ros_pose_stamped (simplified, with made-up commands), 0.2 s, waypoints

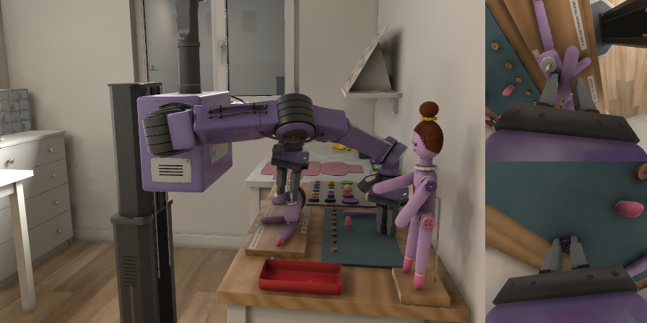R 591 -3 21, 0 0 -100, -77 64 0, 20. L 319 14 112, -9 -1 -100, -87 48 8, 32. Base. Camera 451 -1228 438, -20 96 -19, 98 20 -2
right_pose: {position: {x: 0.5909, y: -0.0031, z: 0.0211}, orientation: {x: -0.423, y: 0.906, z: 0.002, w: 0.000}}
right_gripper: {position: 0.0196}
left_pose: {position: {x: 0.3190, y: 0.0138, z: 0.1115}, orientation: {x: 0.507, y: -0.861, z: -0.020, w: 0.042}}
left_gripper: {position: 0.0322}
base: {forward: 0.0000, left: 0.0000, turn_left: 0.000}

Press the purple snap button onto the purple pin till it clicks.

right_pose: {position: {x: 0.5910, y: -0.0030, z: 0.0209}, orientation: {x: -0.423, y: 0.906, z: 0.002, w: 0.000}}
right_gripper: {position: 0.0001}
left_pose: {position: {x: 0.3265, y: 0.0190, z: 0.1434}, orientation: {x: 0.588, y: -0.808, z: -0.025, w: 0.041}}
